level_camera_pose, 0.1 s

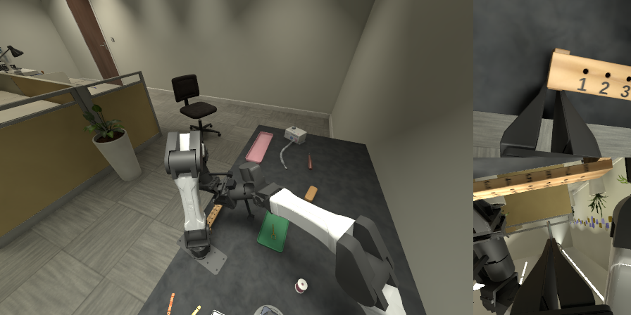R -77 541 389, -91 38 17, -19 -2 -98, 3. L -71 640 505, 33 93 -15, -40 -1 -92, 13. Camera 657, 0 63 78, 100 0 0
R481635347409538517481498402003 L482660376533593485460499408013

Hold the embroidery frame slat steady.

R480637347409538515484502401000 L482660376533593485460499408003
